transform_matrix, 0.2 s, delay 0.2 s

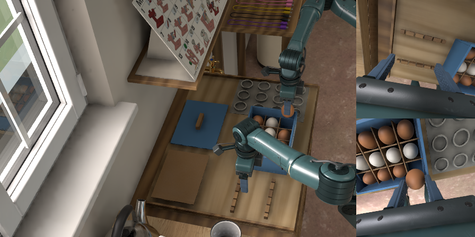R 403 -153 141, 0 0 -100, -20 -98 0, 40. L 539 144 139, 0 0 -100, -19 -98 0, 86. Base. Camera 513 1111 1428, 15 -68 -72, -99 -10 -11
right matrix: 0.980 -0.197 0.000 0.403 -0.197 -0.980 -0.003 -0.153 0.001 0.003 -1.000 0.141; gripper: 0.040
left matrix: 0.982 -0.191 -0.001 0.539 -0.191 -0.982 0.004 0.144 -0.001 -0.003 -1.000 0.139; gripper: 0.086
base: 0.000 0.000 0.000

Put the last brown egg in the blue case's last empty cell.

right matrix: 0.980 -0.197 0.003 0.405 -0.197 -0.980 0.001 -0.147 0.002 -0.002 -1.000 0.141; gripper: 0.037
left matrix: 0.982 -0.191 0.000 0.539 -0.191 -0.982 0.003 0.144 -0.001 -0.003 -1.000 0.140
